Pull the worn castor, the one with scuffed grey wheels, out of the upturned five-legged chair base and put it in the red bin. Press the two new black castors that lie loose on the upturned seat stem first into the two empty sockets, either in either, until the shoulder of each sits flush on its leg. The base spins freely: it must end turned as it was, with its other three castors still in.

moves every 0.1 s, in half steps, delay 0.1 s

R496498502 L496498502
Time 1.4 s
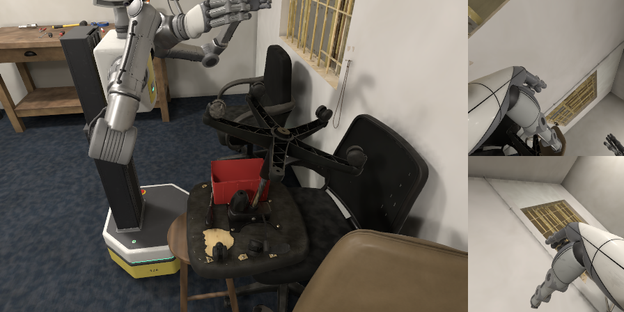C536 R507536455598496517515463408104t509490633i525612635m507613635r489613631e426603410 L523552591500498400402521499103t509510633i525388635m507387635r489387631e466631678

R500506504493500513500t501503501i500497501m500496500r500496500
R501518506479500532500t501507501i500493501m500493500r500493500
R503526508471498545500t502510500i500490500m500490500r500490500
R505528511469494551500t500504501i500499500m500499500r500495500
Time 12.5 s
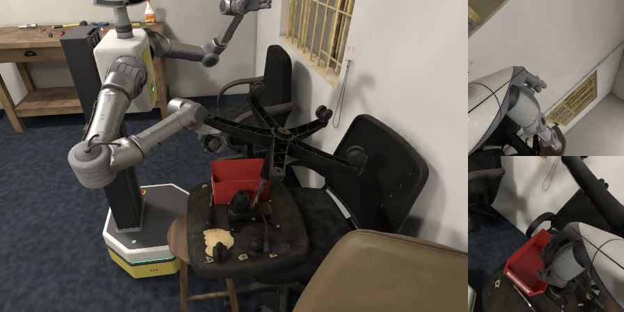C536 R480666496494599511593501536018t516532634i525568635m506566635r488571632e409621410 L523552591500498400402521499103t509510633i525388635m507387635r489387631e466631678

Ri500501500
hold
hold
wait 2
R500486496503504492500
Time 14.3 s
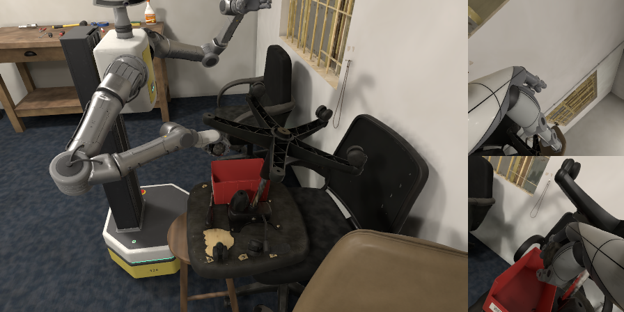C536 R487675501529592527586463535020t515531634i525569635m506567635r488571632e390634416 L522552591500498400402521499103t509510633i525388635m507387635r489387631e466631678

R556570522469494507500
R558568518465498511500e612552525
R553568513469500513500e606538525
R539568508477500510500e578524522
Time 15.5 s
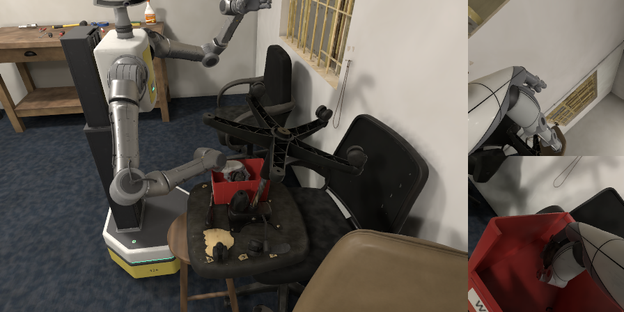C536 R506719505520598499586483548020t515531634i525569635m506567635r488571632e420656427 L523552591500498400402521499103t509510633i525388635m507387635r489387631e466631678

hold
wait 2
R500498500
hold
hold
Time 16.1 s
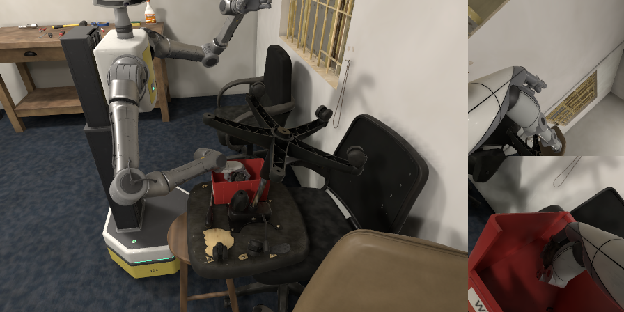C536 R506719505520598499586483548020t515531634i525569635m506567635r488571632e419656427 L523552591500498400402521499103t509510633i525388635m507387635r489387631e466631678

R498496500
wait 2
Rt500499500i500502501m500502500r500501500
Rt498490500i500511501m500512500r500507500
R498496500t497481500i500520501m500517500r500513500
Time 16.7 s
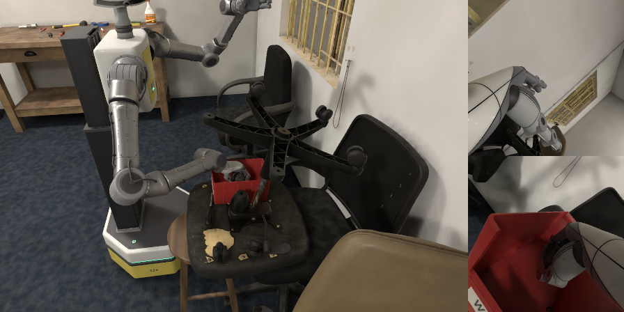C536 R506719505520598499586483548022t515531634i525570635m506568635r488572632e420656427 L523552591500498400402521499103t509510633i525388635m507387635r489387631e466631678

R498494500t497480500i500520500m500520500r500518500
Rt498484499m500515500r500515500
R498496502t499492499m500510499r500510499
R500496502t500498500m500504500
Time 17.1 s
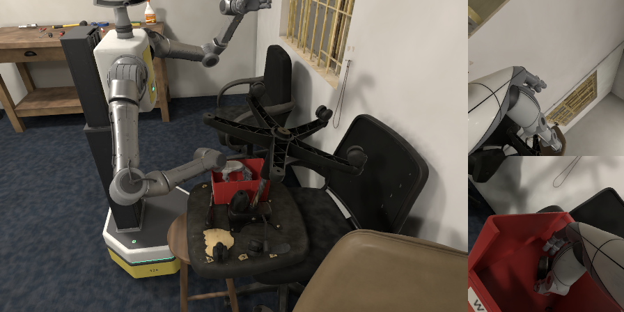C536 R506719505520598499586483548066t512509634i525591636m506590635r488591632e420656427 L523552591500498400402521499103t509510633i525388635m507387635r489387631e466631678

Rt500501500i500501500r500501500
R498496500
R498496500t500501500
hold
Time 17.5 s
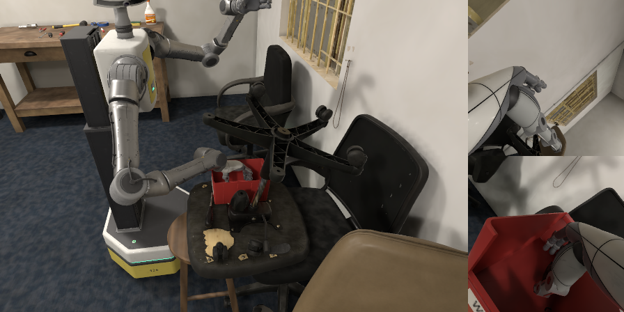C536 R506718505520598499586483548068t512508634i525592636m506593635r488594632e420656427 L523552591500498400402521499103t509510633i525388635m507387635r489387631e466631678

hold
hold
hold
hold
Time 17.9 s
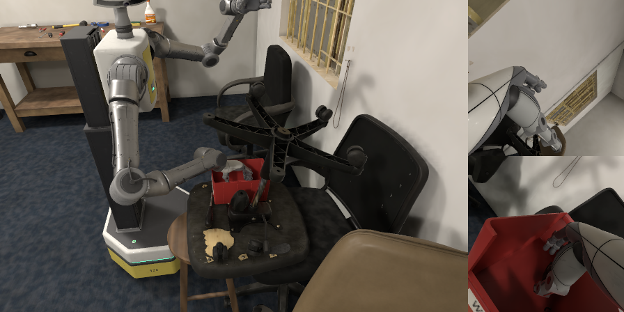C536 R506718505520598499586483548068t512509634i525593636m506593635r488594632e420656427 L523552591500498400402521499103t509510633i525388635m507387635r489387631e466631678

R492464501t500502500i500499500m500498500r500499500
R488432503t501504500i500496500m500496500r500496500
R486418503t500510500m500497500e506470482
R486422501t500501500i500500499m500499500r500499500
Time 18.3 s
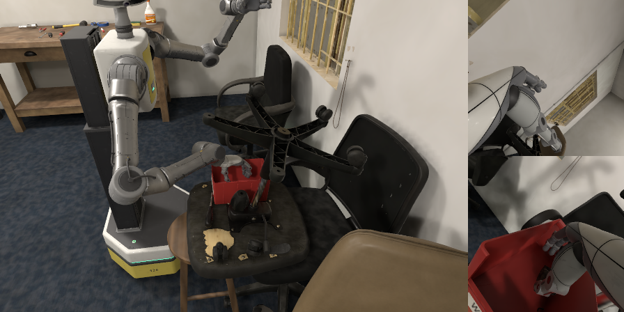C536 R505709505521598499586482548062t512511634i525590636m506590636r488591632e420653425 L523552591500498400402521500103t509510633i525388635m507387635r489387631e466631678

R483424490502504498500t500501500i500499500m500499500r500499500
R479428474507510495500t500498500
R469438447511518491500
R460446422515524487500e395444467
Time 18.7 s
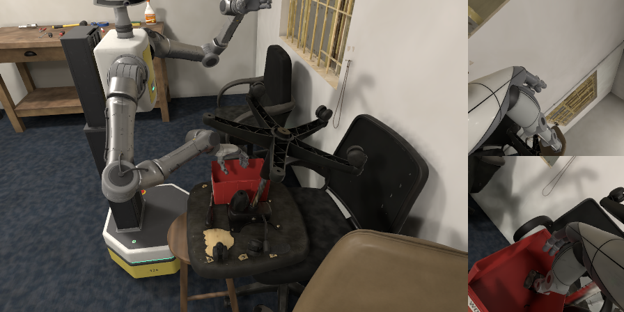C536 R501694501523597501588479543059t513514634i525589636m506589636r488590632e418645420 L523552591500498400402521500103t509510633i525388635m507387635r489387631e466631678

R457454405520528486500e370442475
R462460400518528486500e371442485
R480474399509522491500e406444491
R500490400500516496500e453440489
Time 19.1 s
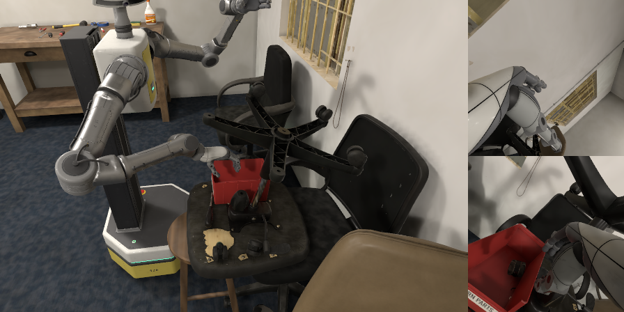C536 R494684482532594508591467523059t512513634i525588636m506589636r488590632e394632414 L522552591500498400402521499103t509510633i525388635m507387635r489387631e466631678

R524510402488506503500e508434481
R540524406477500508500e549430475
R538534407475500512500e564436480
R521540408474504515500e552450487
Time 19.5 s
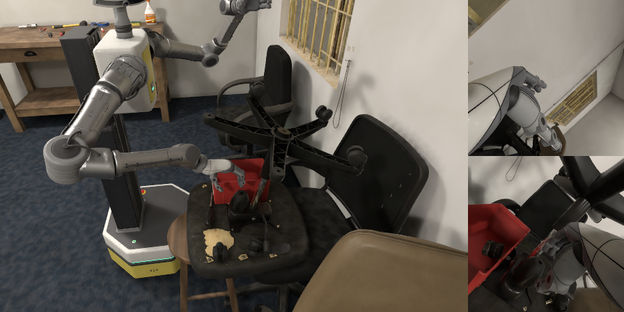C536 R500688462530595498593472523059t512513634i525588636m506589636r488590632e393618411 L523552591500498400402521499103t509510633i525388635m507387635r489387631e466631678

R497542407476508518500
R479546407478514518500
R465550408480518516500
R459552407480520516500
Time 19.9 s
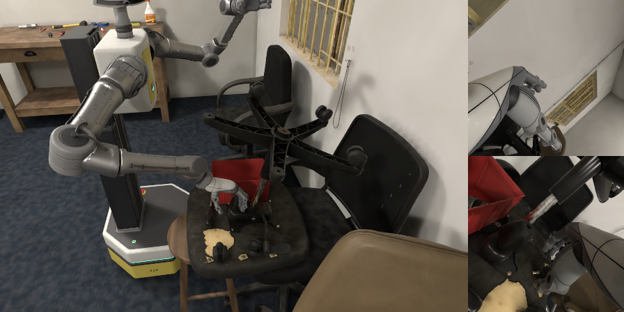C536 R498698441517597481597487520059t512513634i525588636m506589636r488590632e399609409 L522552591500498400402521499103t509510633i525388635m507387635r489387631e466631678

R457554407478520516500
R460548414478518514500
R475530447487512509500
R490510483
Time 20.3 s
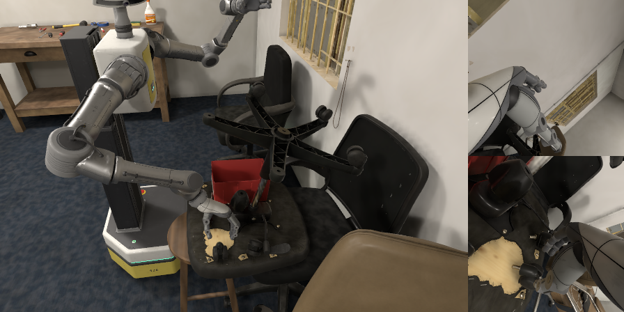C536 R489708422503594467600499508059t512513634i525588636m506589636r488590632e397610409 L523552591500498400402521499103t509510633i525388635m507387635r489387631e466631678

R498498500
R498496502498500500500
R498496502
hold
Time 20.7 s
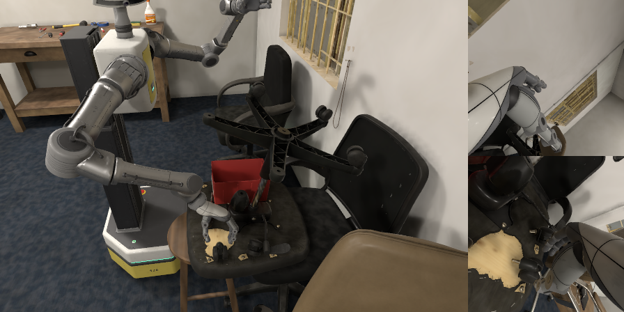C536 R489709421502594466600500506059t512513634i525588636m506589636r488590632e397611409 L523552591500498400402521499103t509510633i525388635m507387635r489387631e466631678

R500500502t500501500i500499500m500498500r500498500
R502522496500498504500t500504500i500498500r500497500
R503544488499496506500t501514499i500492499m500496499
R503550486500496504500t500502500i500499500m500499500
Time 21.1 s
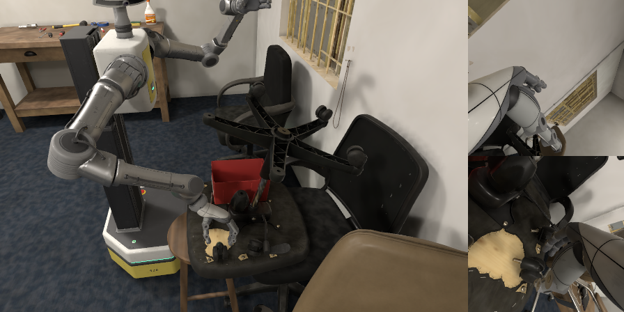C536 R489712420500594465600502507055t513516634i525587636m506587636r488587632e398612409 L522552591500498400402521499103t509510633i525388635m507387635r489387631e466631678

R499544486500498502500t500497500i500501500e507538507
R497536488
R497530490
R499518494
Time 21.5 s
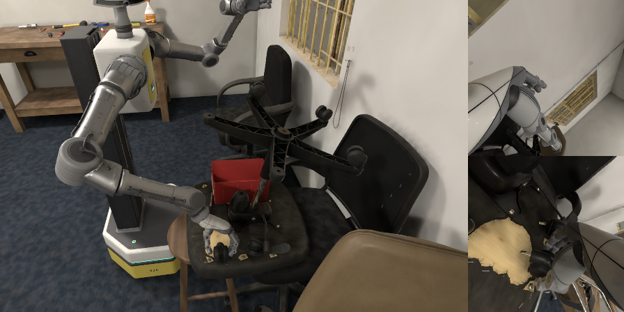C536 R490722417499594466600504509054t513516634i525586636m506587636r488587632e400619410 L522552591500498400402521499103t509510633i525388635m507387635r489387631e466631678

hold
hold
Rt500502500i500498500m500498500r500498500
Rt501505500i500495500m500494500r500494500
Rt501508500i500491500m500491500r500491500
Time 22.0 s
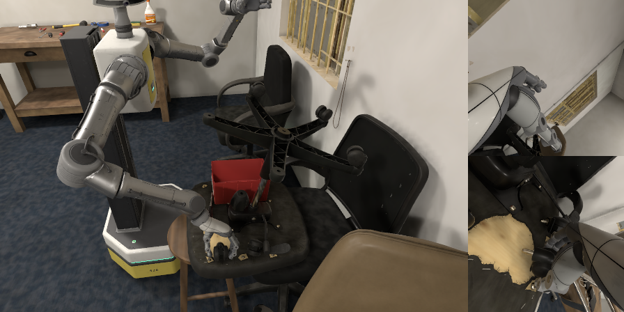C536 R490724417500594465600504509054t513516634i525586636m506586636r488586632e400621410 L523552591500498400402521499103t509510633i525388635m507387635r489387631e466631678

Rt502510500i500490500m500490500r500490500
Rt500499500i500496500m500499500
Rt501515497i499494498m500497498r500497499
R498498502t503531492i499487496m500494497r500495499
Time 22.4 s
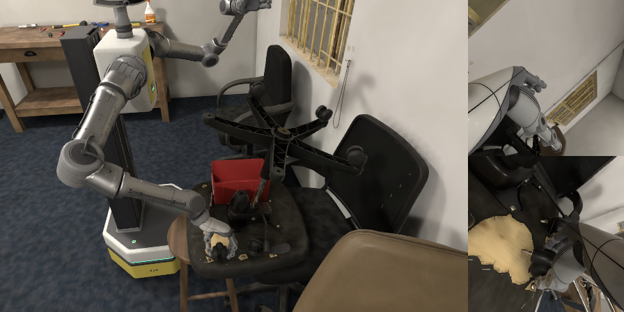C536 R490723417500594466600504509045t513518634i525579636m506579636r488578632e400621410 L523552591500498400402521499103t509510633i525388635m507387635r489387631e466631678

Rt505542486i498481494m500490496r500494498
Rt504540487m500490497
Rt504540487i498478495m500488497
Rt504540487
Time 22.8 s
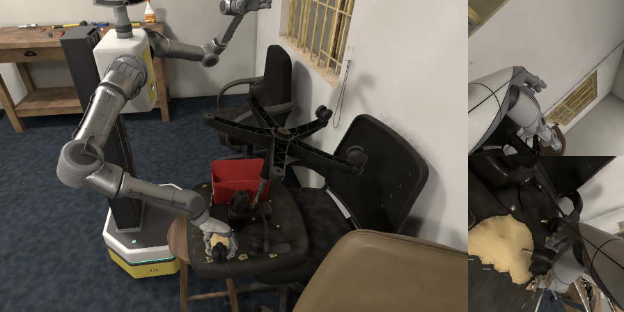C536 R490724417499594466600504509042t514521634i524579635m506579635r488579632e400621410 L523552591500498400402521500103t509510633i525388635m507387635r489387631e466631678

Rt504540487r501494499
Rt504540487
Rt504540487
R498492500t504540487
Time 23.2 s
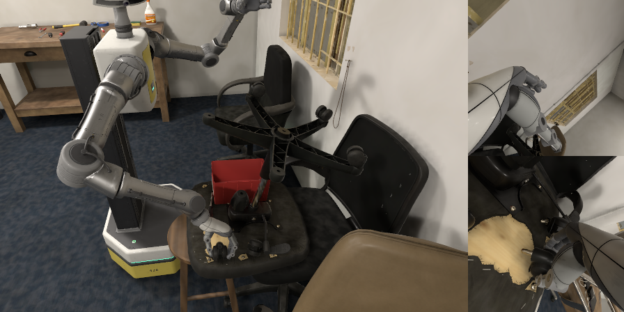C536 R490724417499594466600504509042t514521634i525579636m507579635r489579632e400621410 L523552591500498400402521499103t509510633i525388635m507387635r489387631e466631678

R498468500t504540487
R500440500t504540487i498478494
R507418495498506504500t504540487
R513404487495514508500t504540487
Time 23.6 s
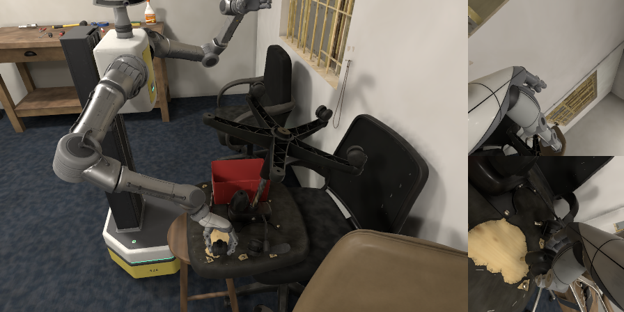C536 R490716416499594465600504508042t514521634i525579636m507579635r489579632e400615409 L523552591500498400402521500103t509510633i525388635m507387635r489387631e466631678

R522392480491520509500t504540487e537414492
R526382477491524509500t504540487e540408500
R524376480493524505500t504540487e532408503
R519376488498522502500t504540487e508428505
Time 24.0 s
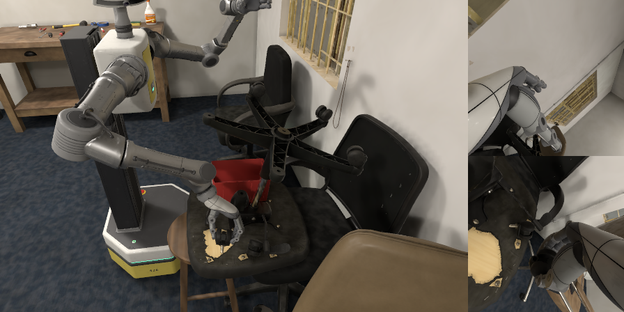C536 R495693412489592462599510493042t514521634i525579636m507579635r489579632e407597408 L523552591500498400402521500103t509510633i525388635m507387635r489387631e466631678

R515374493502520496500t504540487r500493498e479462504
R513374495507520493500t504540487e460508500
R513370495507520491500t504540487e462528498
R512372497507520491500t504540486r500494499e476522498
